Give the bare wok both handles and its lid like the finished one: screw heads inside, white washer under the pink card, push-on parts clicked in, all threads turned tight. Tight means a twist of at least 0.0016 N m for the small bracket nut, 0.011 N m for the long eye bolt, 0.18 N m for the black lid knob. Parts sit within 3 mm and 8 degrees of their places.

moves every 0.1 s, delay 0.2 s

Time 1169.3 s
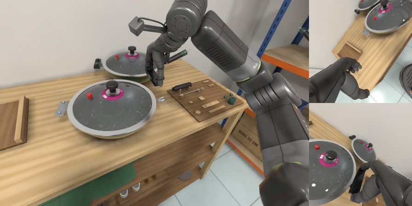C540 R502564363500600500465500594084t515500625i524600626m506598625r490542556l478542551e580557329 L401567281504596474514474405066t515494624i521412626m504413625r488412622l473413610e369556214 E470533

R451496491501503500500e455487508
R451498492501503501500e453492506
R450500493500503501500e455487502
R451500494500503500500e457481498
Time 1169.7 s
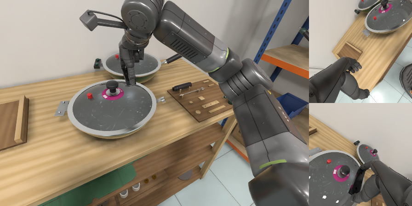C540 R481563360501600500469500595084t515500625i524600626m506598625r490542556l478542551e561551335 L402567281504597474514474405066t515494624i521412626m504413625r488412622l473413610e369556214 E470533

R450500493500503500500e454486496
R451504493501503501500e452493494
R451508494501503501500
R453511494500503501500
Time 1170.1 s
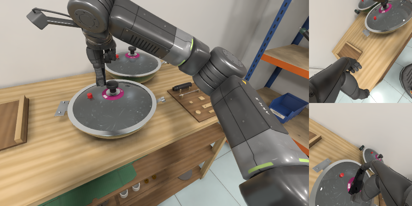C540 R460564358501600499473501596084t515500625i524600626m506598625r490542556l478542551e542545335 L402567281504596474514474405066t515494624i521412626m504413625r488412622l473413610e369556214 E470533

R455517493500503500500
R457518494501503501500
R460519494501503501500
R466520495500503501500
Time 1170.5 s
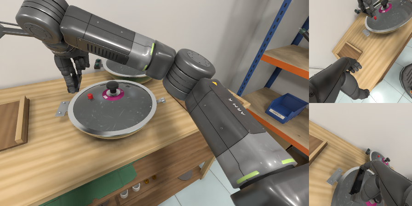C540 R439570356501600500478501597084t515500625i524600626m506598625r490542556l478542551e523546331 L402568281504596474514474405066t515494624i521412626m504413625r488412622l473413610e369557214 E470533

R474521495500502500500t501514500r500501499
R483522497
R493522498500501501500e494509498
R499519500
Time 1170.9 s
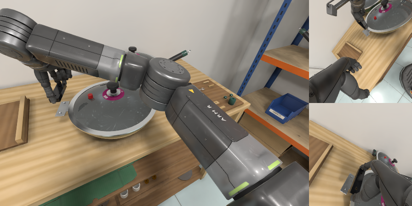C540 R426579354501600500481501598084t515500625i524600626m506598625r490542556l478542551e509549325 L402568281504597474514474405066t515494624i521412626m504413625r488412622l473413610e369556214 E470533

R501515500
R501510499
R502507499
R502504500
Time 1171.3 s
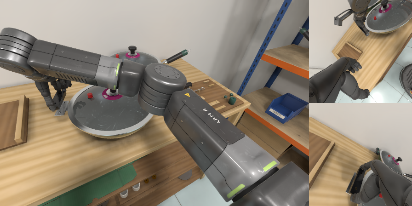C540 R424587354500600499482501598084t515500624i524600626m506598625r490543556l478542551e507552325 L402567281504597474514474405066t515494624i521412626m504413625r488412622l473413610e369556214 E470533

hold
hold
hold
hold
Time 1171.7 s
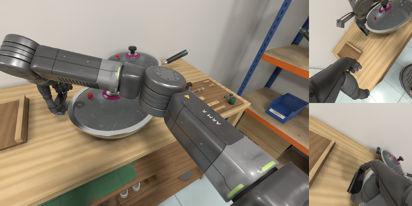C540 R424589354500600500482500598084t515500624i524600626m506598625r490543556l478542551e508554325 L402567281504597474514474405066t515494624i521412626m504413625r488412622l473413610e369556214 E470533

hold
hold
Rt499513501
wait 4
R503498499
hold
hold
hold
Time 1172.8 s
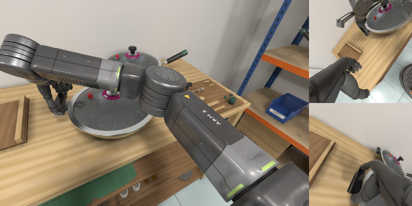C540 R425588354500600500482500598084t515500625i524600626m506598625r490543556l478542551e508554325 L402567281504597474514474405066t515494624i521412626m504413625r488412622l473413610e369556214 E470533

R502503501
R503506501
R503509501
R502508500
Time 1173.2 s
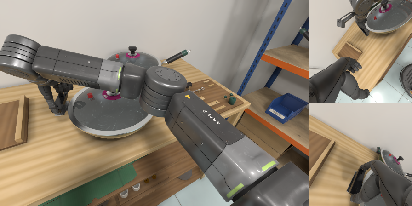C540 R425589354500600500482500598084t515500625i524600626m506598625r490543556l478542551e508554325 L402567281504597474514474405066t515494624i521412626m504413625r488412622l473413610e369556214 E470533

hold
hold
R502499500
hold
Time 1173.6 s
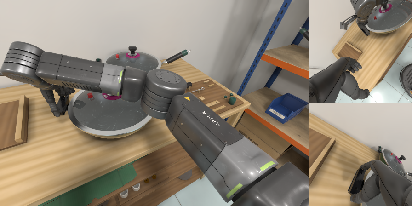C540 R425592354500600499482500598084t515500625i524600626m506598625r490543556l478542551e509556326 L402567281504597474514474405066t515494624i521412626m504413625r488412622l473413610e369556214 E470533

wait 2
Rt500507500i499498500m500495500
Rt499500500i500501500m500499500
Rt500499500m500501500
Rt500499500i500502500m500502500
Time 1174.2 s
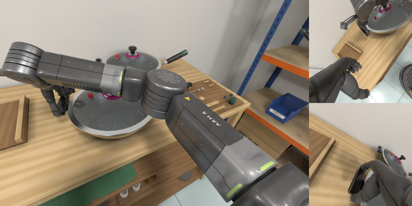C540 R425592355500600499482500598085t515500625i524600626m506598625r490543556l478542551e509556326 L402567281504597474514474405066t515494624i521412626m504413625r488412622l473413610e370556214 E470533

Rt500498500m500502500
R501499499t500498500m500503500
Rt500497500m500503500
hold
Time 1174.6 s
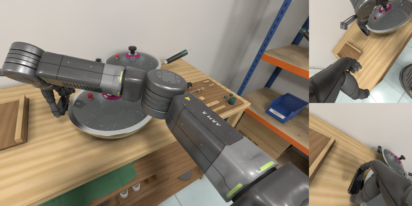C540 R425592355500600500482500598089t515497624i524601626m507601625r490543556l478542551e509556326 L402567281504597474514474405066t515494624i521412626m504413625r488412622l473413610e369556214 E470533

hold
hold
hold
hold
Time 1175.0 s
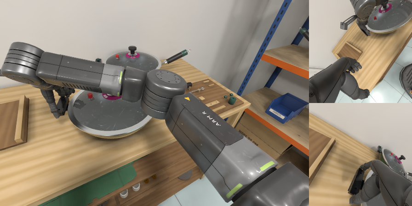C540 R425592354500600500482500598093t515495624i524601626m507603625r490543556l478542551e509556326 L402567281504597474514474405066t515494624i521412626m504413625r488412622l473413610e369556214 E470533

Ri501502499
hold
Ri501503499
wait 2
Rt500498500i500502499r500500501l500500501
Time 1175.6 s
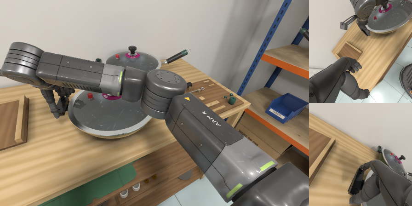C540 R425592354500600500482500598093t515495624i524601626m507603625r490543556l478542551e509556326 L402567281504597474514474405066t515494624i521412626m504413625r488412622l473413610e369556214 E470533

Rt500496499i499503499r500500503
Rr500499503l501497503
Rt500498500i500504499l501497503
Rt500499500r500500502l501498503
Ri500501500r500500502
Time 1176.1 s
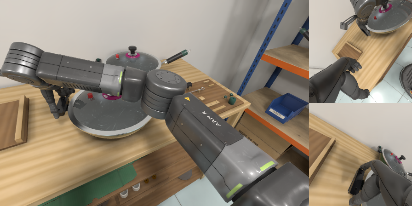C540 R425592354500600499482500598096t515491624i523603625m507603625r490542559l479540554e509556326 L402567281504597474514474405066t515494624i521412626m504413625r488412622l473413610e369556214 E470533

Ri500499500l500500502
Rt500499500r500500502
Rr500500502l500500502
Ri500503499r500500502
